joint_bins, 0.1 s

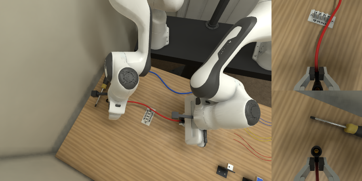R joints -10 12 3 132 -43 35 -75, 597 -453 60, 11 -40 -91, -97 -24 -1, 8. L joints 78 45 -47 98 76 48 92, 604 -115 60, 9 -49 -87, -98 -17 0, 8. Camera 736 -229 711, -31 -19 -93, -28 95 -10

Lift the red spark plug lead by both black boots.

129 127 127 128 132 136 138 0 122 130 131 121 125 137 120 0
